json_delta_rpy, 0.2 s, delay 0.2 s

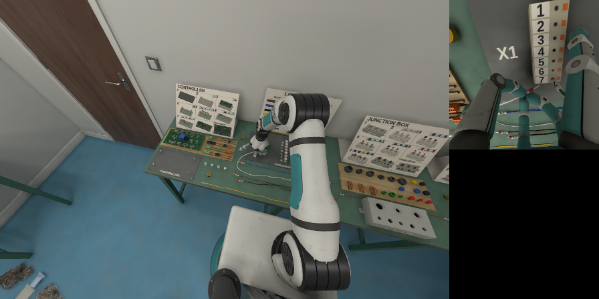R 605 152 882, 0 1 -100, -87 -49 0, 5, tips 0 -9 132, 103 -34 137, 7 9 133, -6 8 133, -104 -34 137. Base. Camera 12 206 1760, 53 14 -83, 25 -97 0

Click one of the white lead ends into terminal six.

{"arm": {"position": {"x": -7.7, "y": -7.0, "z": 3.8}, "rotation": {"roll": 1.1, "pitch": 0.6, "yaw": 14.7}, "grip": 0.00, "index": {"index_x": -2.8, "index_y": 1.2, "index_z": 1.5}, "little": {"little_x": 2.8, "little_y": 1.2, "little_z": 1.5}}}
